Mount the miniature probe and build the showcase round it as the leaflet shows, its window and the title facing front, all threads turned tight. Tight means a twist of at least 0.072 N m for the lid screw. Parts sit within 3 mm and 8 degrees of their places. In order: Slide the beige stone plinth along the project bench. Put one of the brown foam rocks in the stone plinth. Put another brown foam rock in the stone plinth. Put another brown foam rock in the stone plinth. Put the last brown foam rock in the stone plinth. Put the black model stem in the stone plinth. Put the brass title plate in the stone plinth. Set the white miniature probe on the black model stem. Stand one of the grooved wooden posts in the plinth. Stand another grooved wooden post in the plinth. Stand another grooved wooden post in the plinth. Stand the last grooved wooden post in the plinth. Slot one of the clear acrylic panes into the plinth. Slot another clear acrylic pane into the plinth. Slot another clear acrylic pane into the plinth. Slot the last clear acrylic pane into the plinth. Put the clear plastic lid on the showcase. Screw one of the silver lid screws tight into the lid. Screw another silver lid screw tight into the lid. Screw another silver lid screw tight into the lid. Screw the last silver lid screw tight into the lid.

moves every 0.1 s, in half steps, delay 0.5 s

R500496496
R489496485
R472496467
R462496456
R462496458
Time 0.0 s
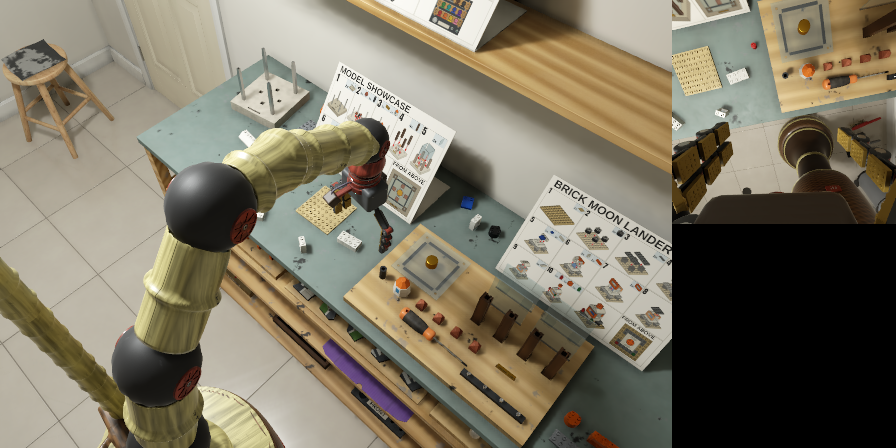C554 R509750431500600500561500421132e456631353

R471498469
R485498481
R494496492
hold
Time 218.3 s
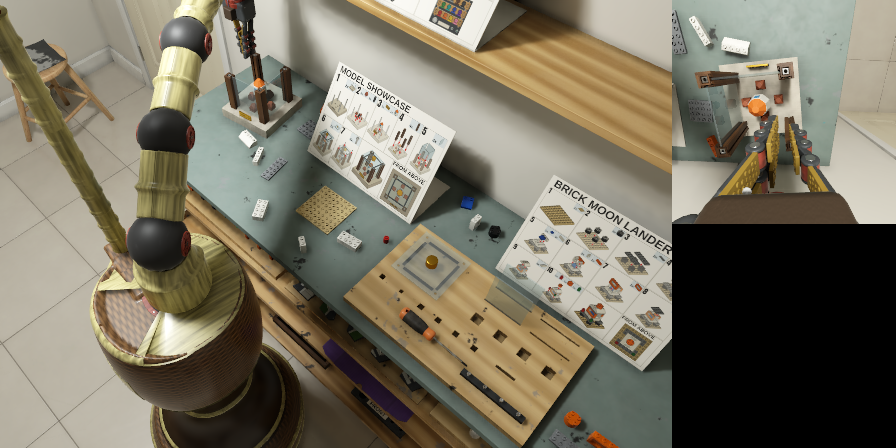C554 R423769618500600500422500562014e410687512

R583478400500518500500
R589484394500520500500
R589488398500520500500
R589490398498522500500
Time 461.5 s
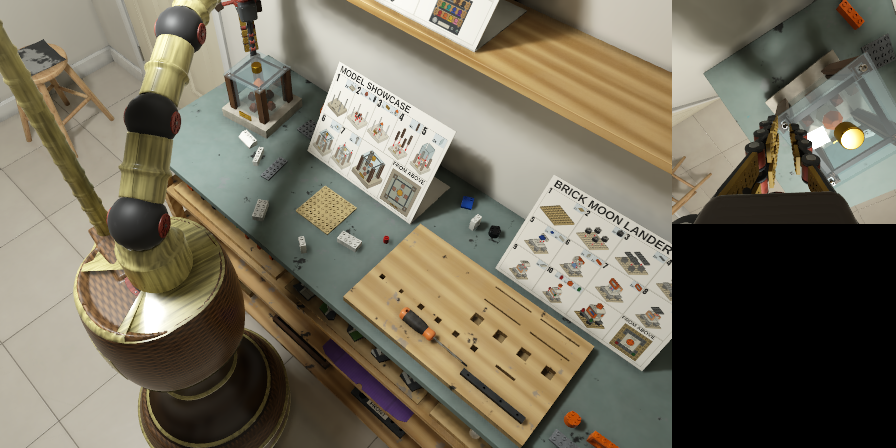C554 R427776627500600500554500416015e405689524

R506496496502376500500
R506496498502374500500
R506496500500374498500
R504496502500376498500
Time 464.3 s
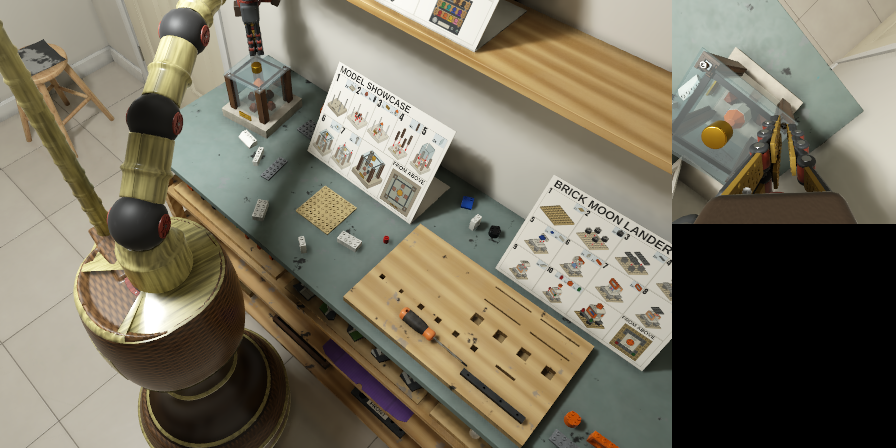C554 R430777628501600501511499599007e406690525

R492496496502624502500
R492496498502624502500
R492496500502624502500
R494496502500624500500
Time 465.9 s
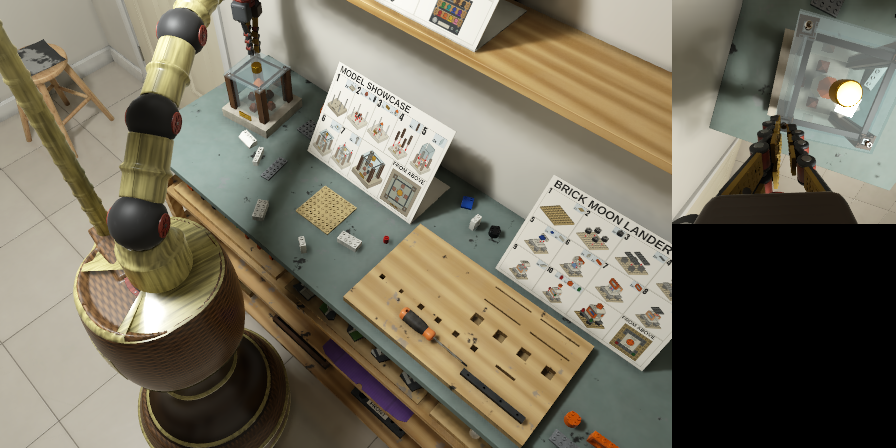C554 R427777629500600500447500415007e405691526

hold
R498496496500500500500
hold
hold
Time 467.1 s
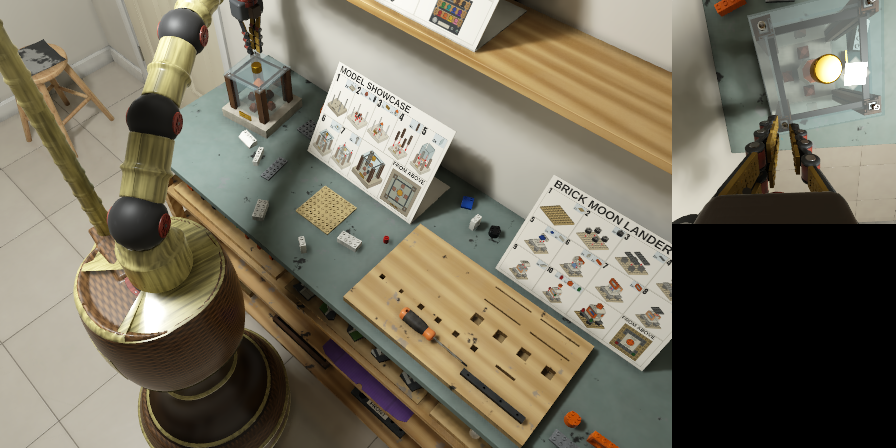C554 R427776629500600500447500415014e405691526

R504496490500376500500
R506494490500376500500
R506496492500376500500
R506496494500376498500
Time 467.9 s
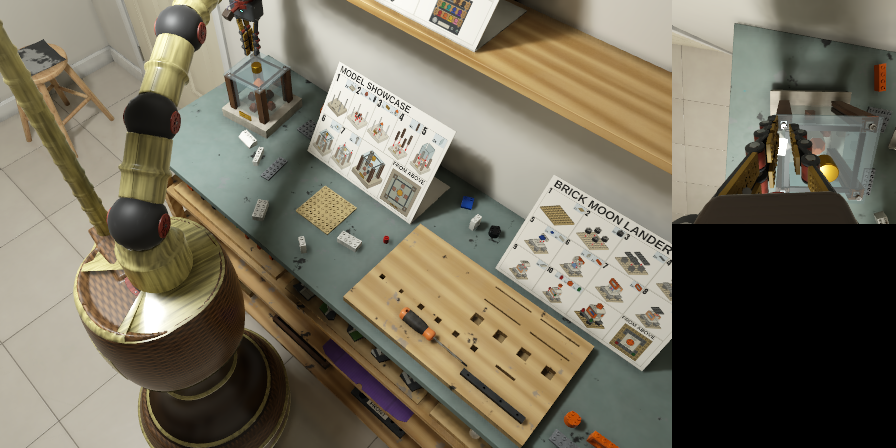C554 R428776627500600500595500467014e406688524

R504496500500374500500
R502496502500376500500
R500496502502376498500
R500496502502376498500
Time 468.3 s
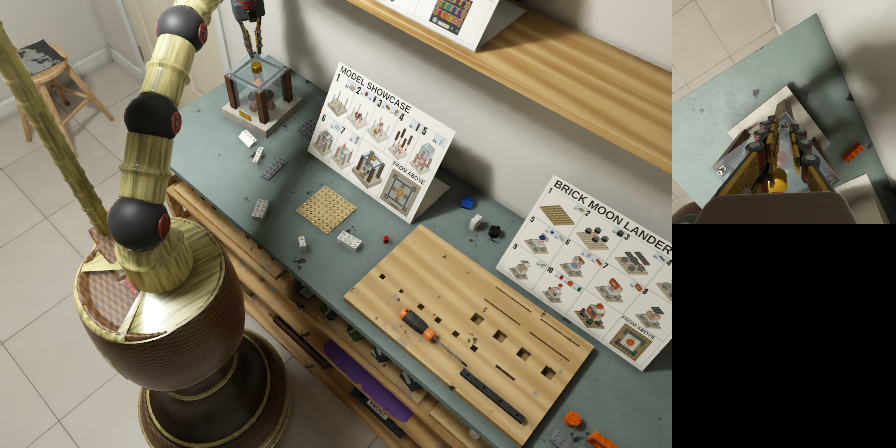C554 R429776627500600500585500553014e406689524

R498496502502376500500
R496498502500376500485
R496500502500374500500
R494502500500382500500
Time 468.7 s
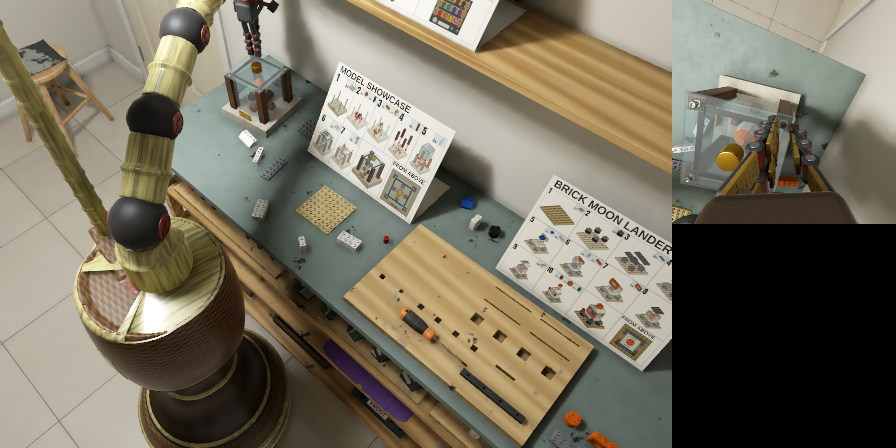C554 R430776628500600500511500599014e407690525

R496500498500426500500
R498496496502472500500
R498496496
hold
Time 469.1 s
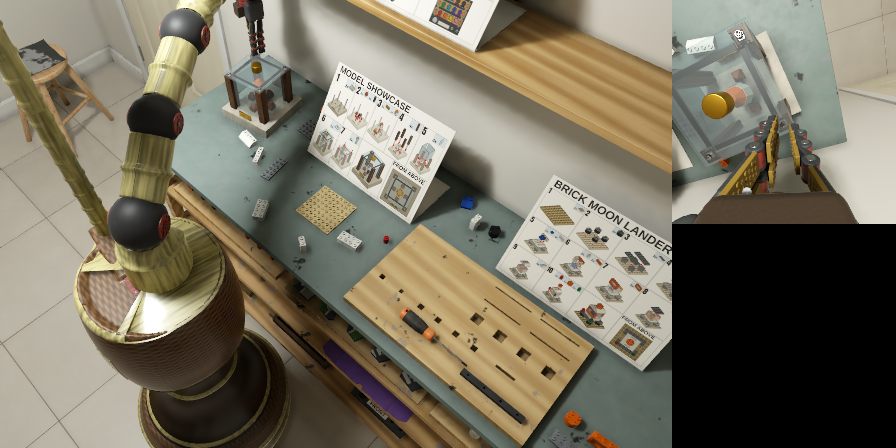C554 R429776629500600500429500570014e406692526

R498496496500500500500
hold
hold
R500496494500550500500
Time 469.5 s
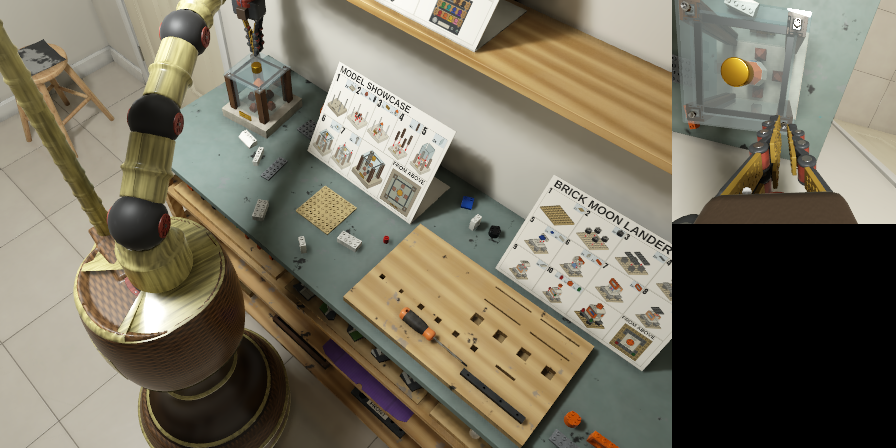C554 R429777630500600500410500543008e406692526

R502496492500600500500
R502496490500624500500
R502496490500626500500
R500496490500626500500
R498496490500626500500
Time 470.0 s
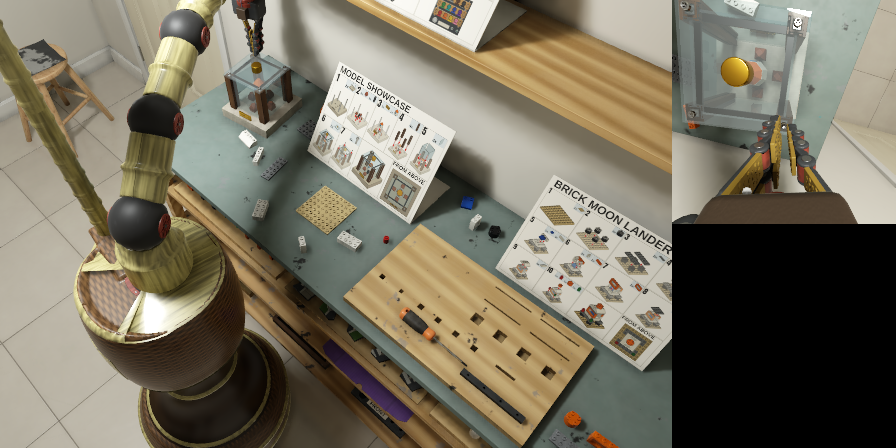C554 R429777630500600500411500545007e406692526

R496496490500626500500
R494496492500626502500
R494496492502626502500
R492496494502626500500
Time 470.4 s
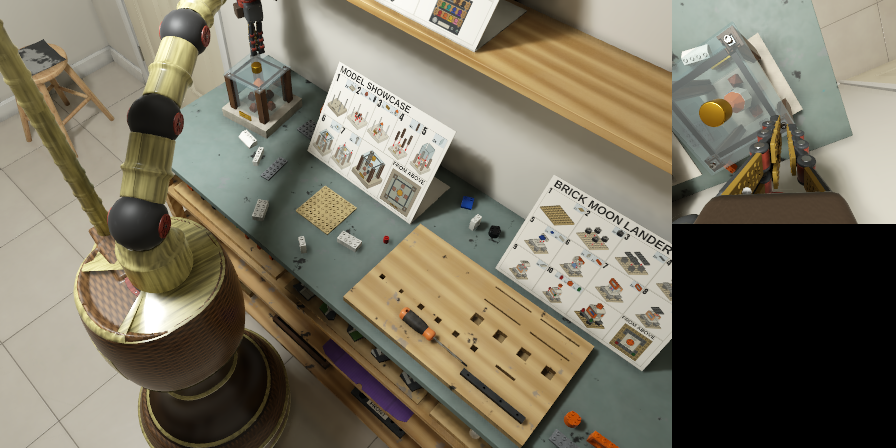C554 R430777628500600500477500597007e407691526

R492496496500624500500
R492496498500624502500
R492496500502626502500
R492496500502626500500
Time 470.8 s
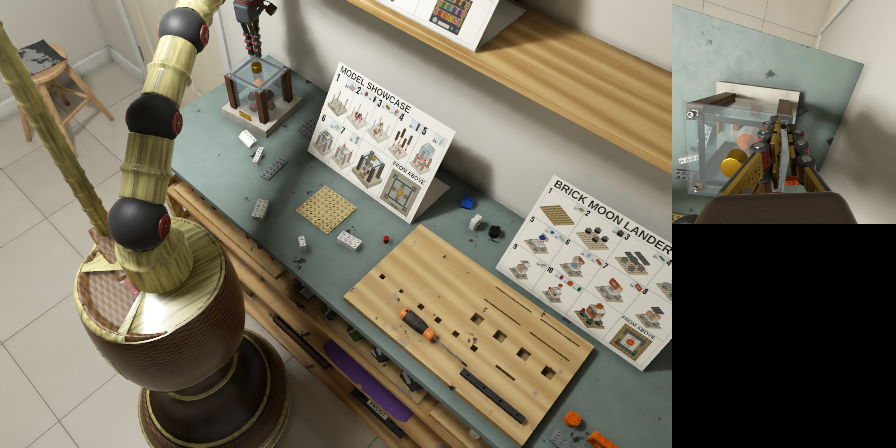C554 R430777627500600500562500579007e406689524

R494496502502626500500
R494496504502626500500
R496496504504626500500
R498496504504626500500
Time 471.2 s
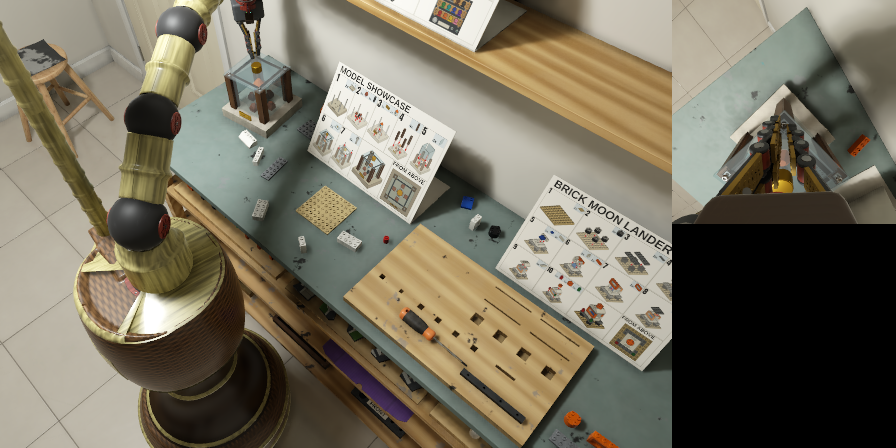C554 R428777626500600499600500501007e405689524

R500496504502626500500
R500496504502626500500
R502496504502626500500
R504496504502624500500
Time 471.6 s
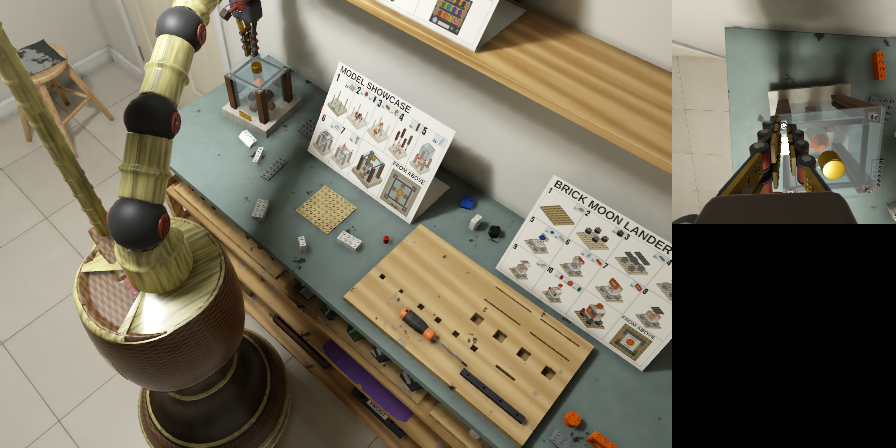C554 R427777627500600499563499422007e405689525

R504496502502624500500
R506496500502624500500
R506496498500624500500
R506496498500616500510
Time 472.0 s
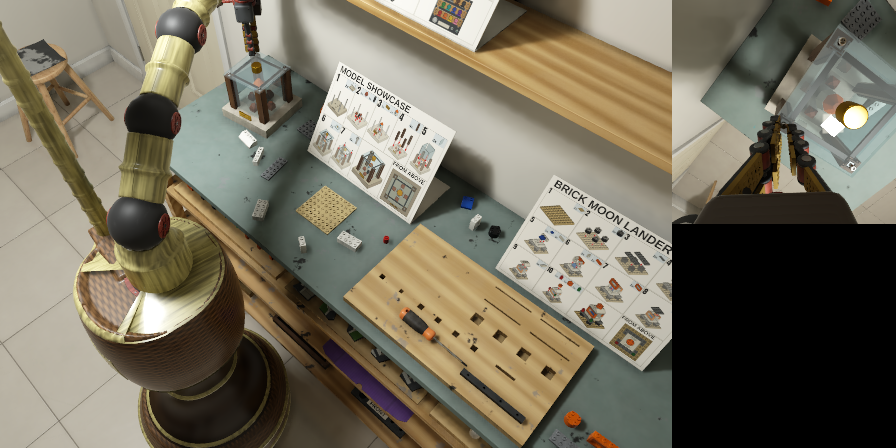C554 R426777628500600500478500402007e405691526

R504496496500576498507
hold
hold
R498498496500500500500
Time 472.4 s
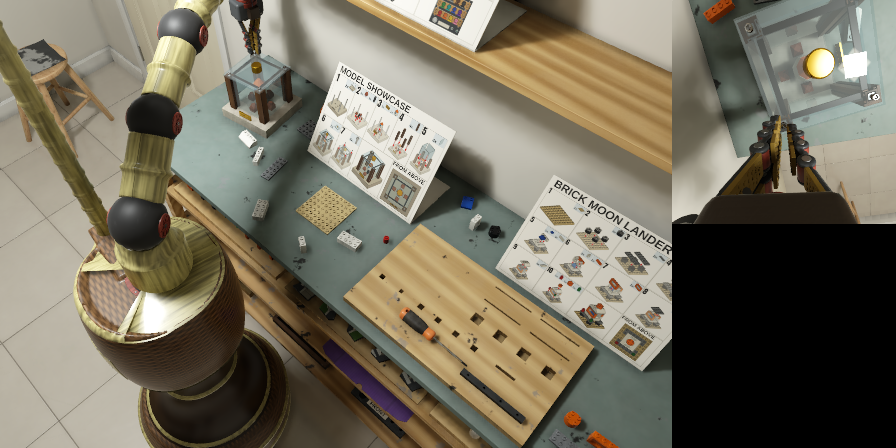C554 R427777630500600500410500456007e406692527

hold
hold
hold
R496494494500450500500
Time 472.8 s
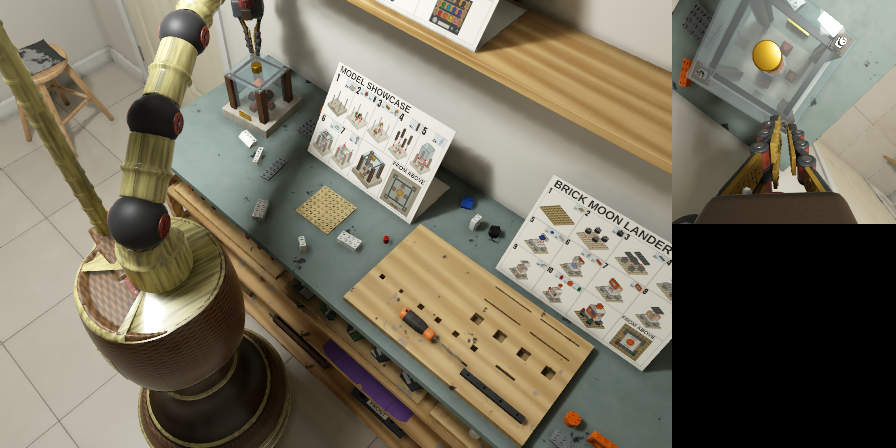C554 R428777630500600500400500499012e406692527

R494490494500400500500
R492490494502376500500
R494492492502376500500
R494494490500376500500
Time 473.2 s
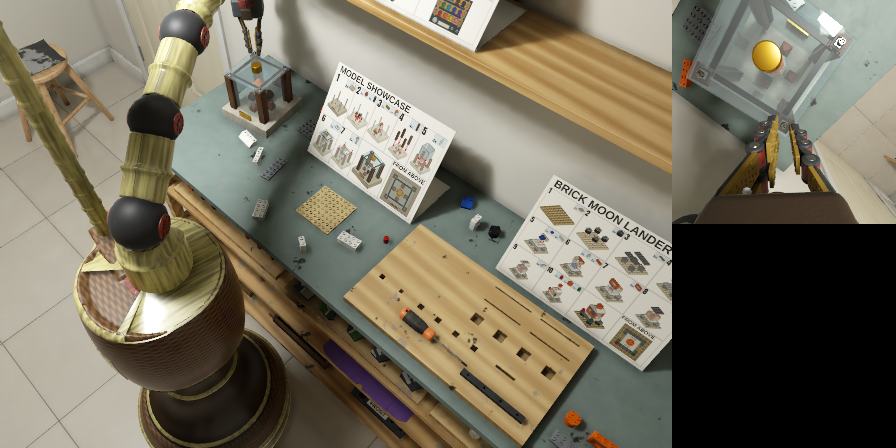C554 R428776630500600500400500500014e406693527

R496496490500376500500
R496496490500374500500
R499496488500374500500
R501494488500376500500
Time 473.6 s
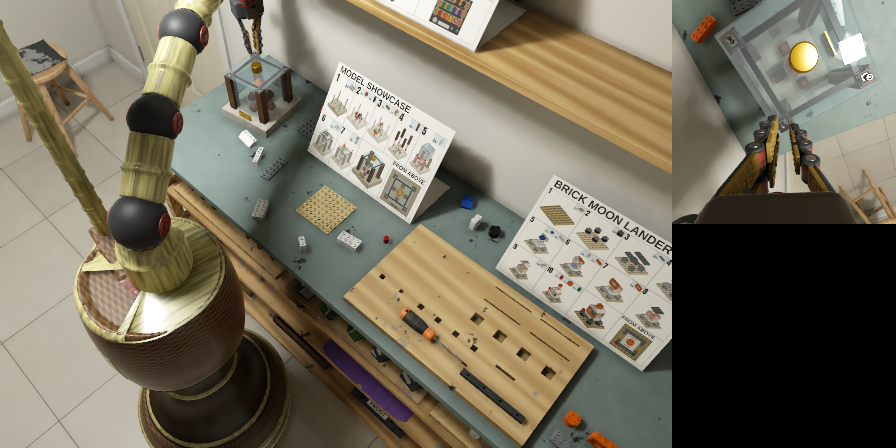C554 R427776630500600501422500437014e405691526

R503496488500376500500
R504496490500376500500
R504496492500376498500
R506496494502376498500
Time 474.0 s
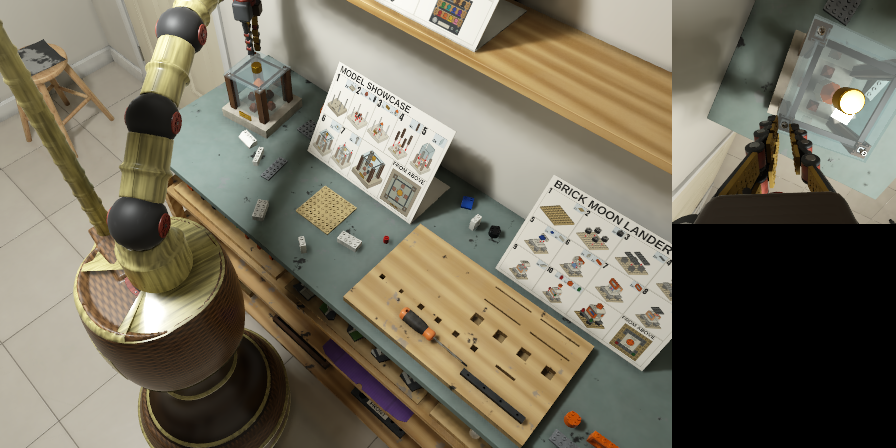C554 R426776628500600500501500400014e405689525

R506496494500376500500
R506496494500376500500
R506496496500376500500
R506496498500376500500
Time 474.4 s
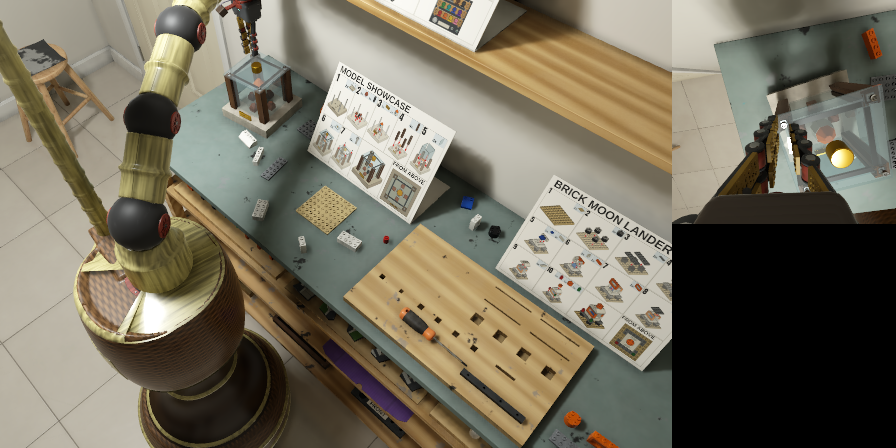C554 R427776627500600500579500439014e405688524

R504496500500376498500
R504496502500376498500
R502496502500376500500
R502496502500376500500
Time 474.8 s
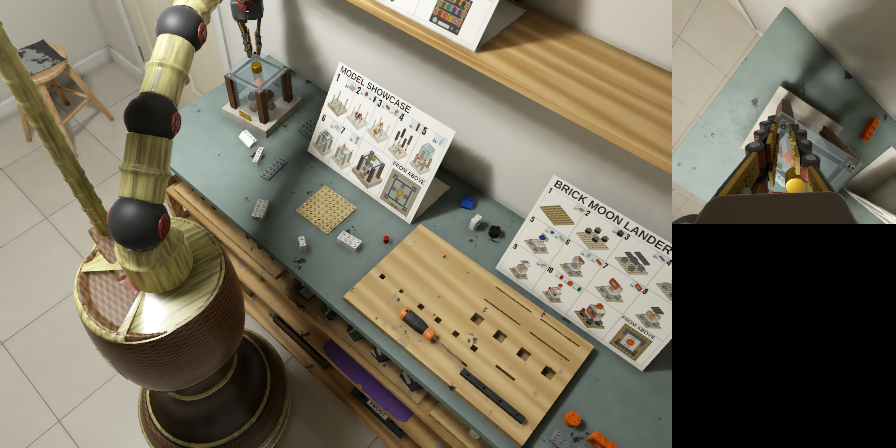C554 R428776627500600500597500523014e406688524

R500496502502374500500
R498496502502374500500
R496498502500376500485
R494500502500376500500
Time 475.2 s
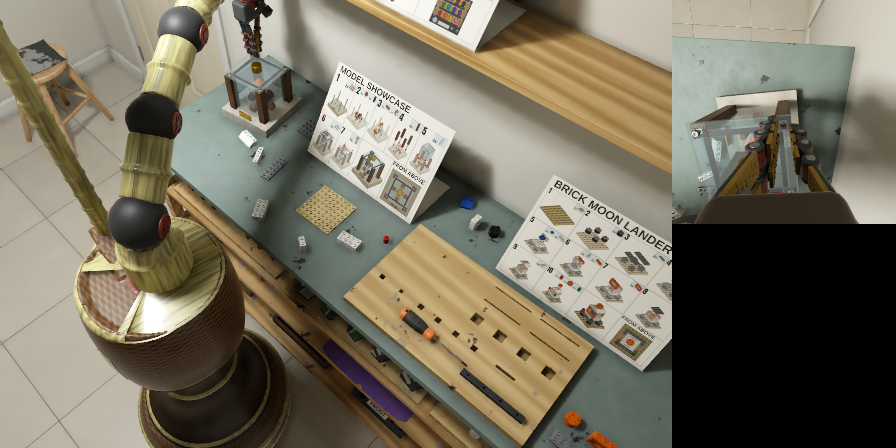C554 R430776628500600500543500590014e406690525

R494504500500384500500
R496500498502426500500
R498498496502472500500
hold
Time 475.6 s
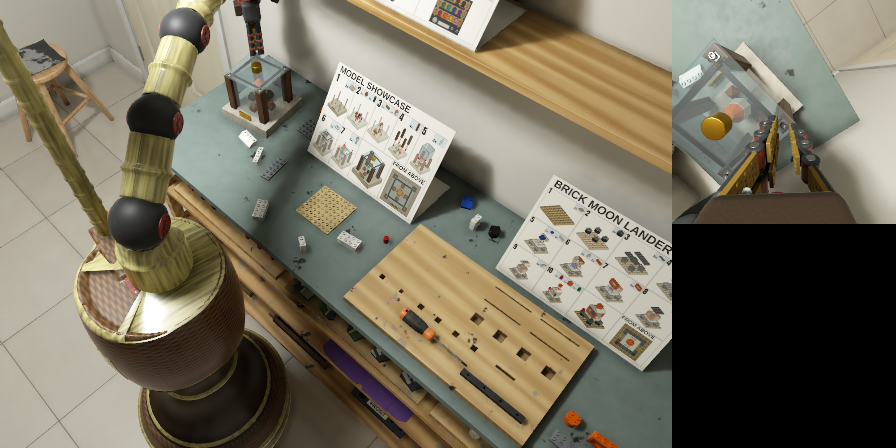C554 R430776629500600500456500590014e407692526

R498496496500500500500
hold
hold
R502496494502550500500
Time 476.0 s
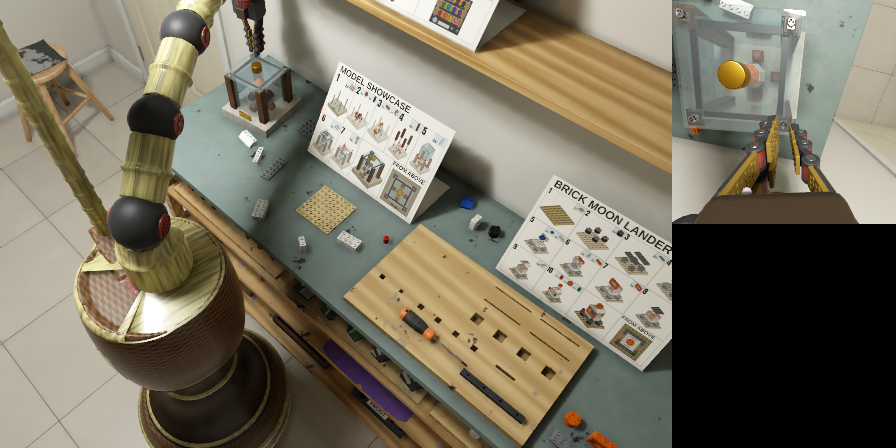C554 R429777630500600500410500543011e406692527

R504496492502600500500
R504496490500622500500
R502496490500624500500
R500498490500624500500
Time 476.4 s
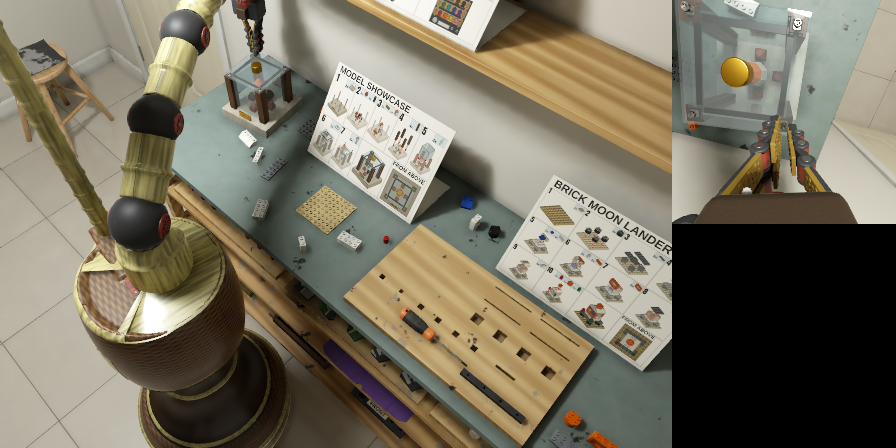C554 R429777630500600500410500543007e406692527

R498498490500624500500
R496498490500624502500
R496498492500624502500
R494498492500624502500
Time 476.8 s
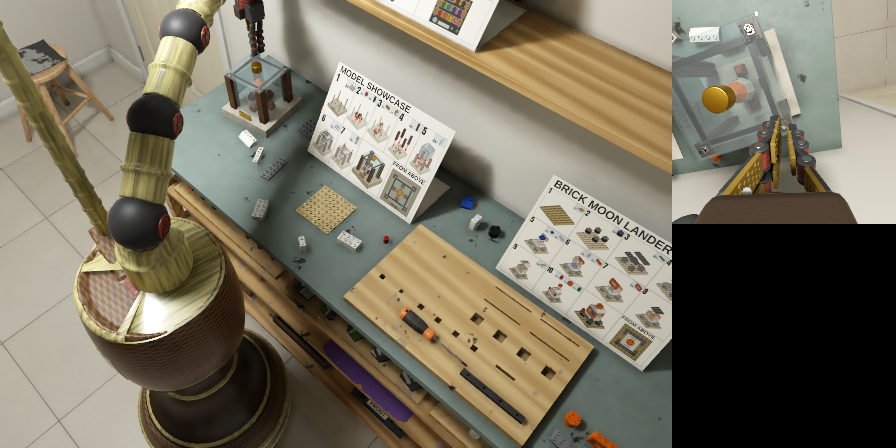C554 R430777629500600500456500590007e407691526

R494498494500626500500
R492498496500626500500
R492498496502624500500
R492498498502624502500
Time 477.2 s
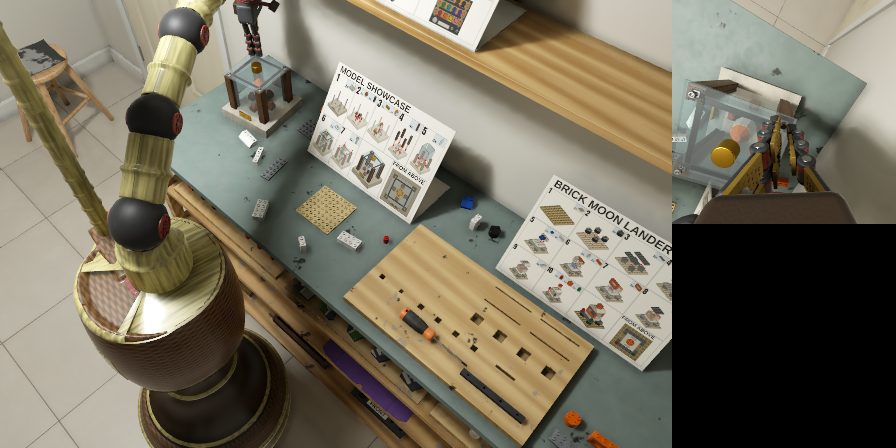C554 R430777627500600500543499590007e406689525

R492498500502624502500
R494498502500624502500
R494498502502624500500
R496498504502624500500
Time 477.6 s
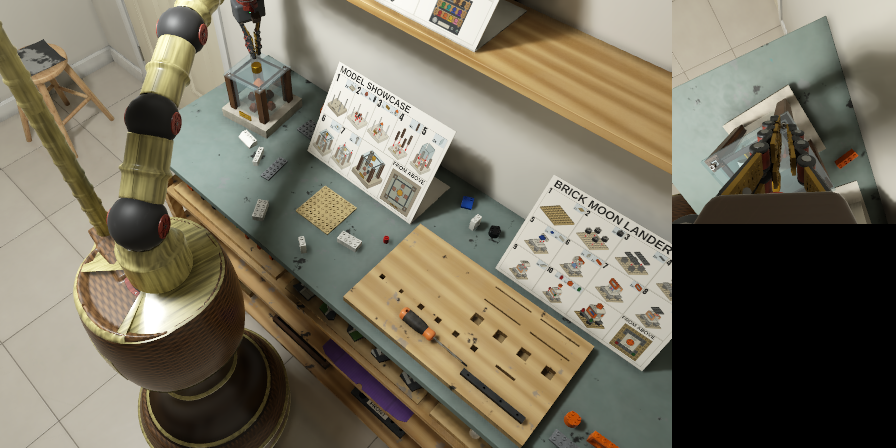C554 R429777626501600500597499522007e406689524

R498498504502624500500
R498498504502624500500
R500498504502624500500
R502498504502624500500
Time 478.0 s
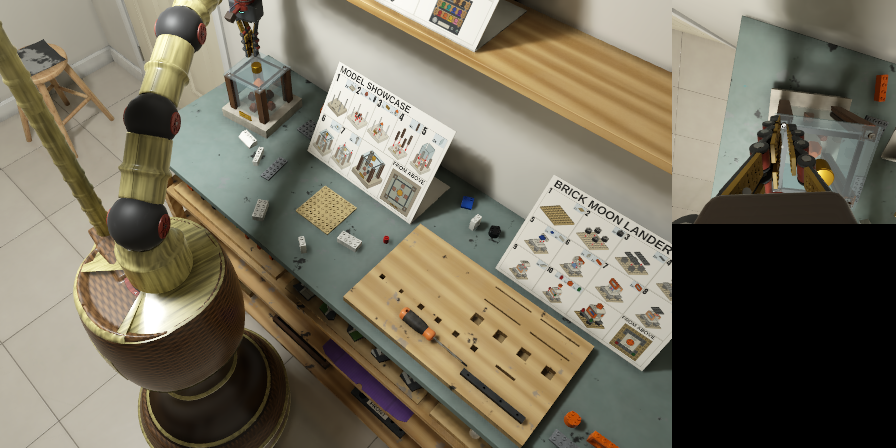C554 R427777627500600500579500438007e405689525

R504498504502624500500
R504498502502626500500
R506498500502626500500
R506498500500626500500
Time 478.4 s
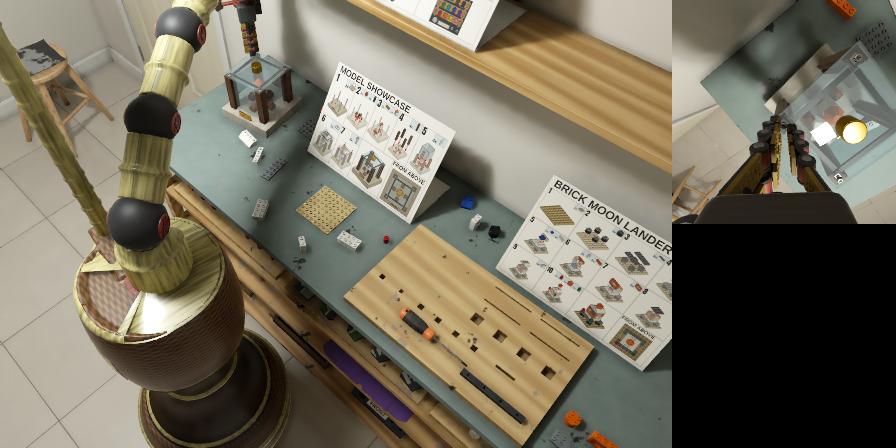C554 R426777628500600500501500400007e405690526

R506498498500616500510
R504498498502574500507
R502498496502530500500
hold
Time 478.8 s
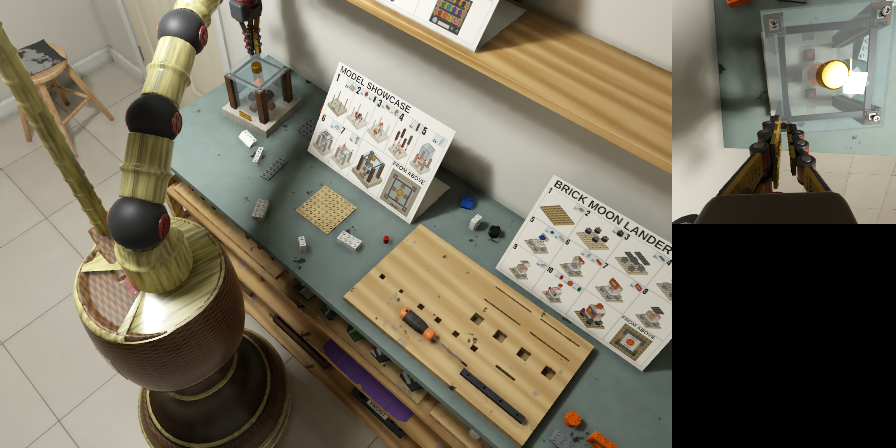C554 R427777629500600500422500437008e405692526

hold
hold
hold
hold
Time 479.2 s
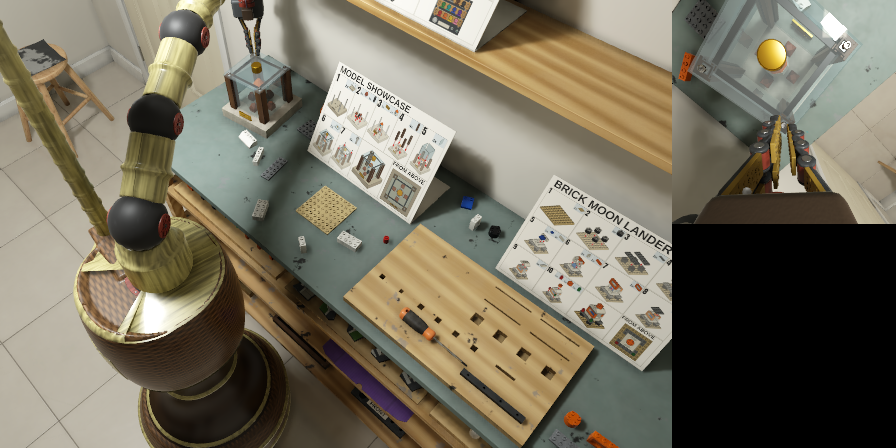C554 R428777630500600500400500498008e406693527

R496494494500450498500
R492490492500400498500
R492492492500376500500
R494494492500374500485
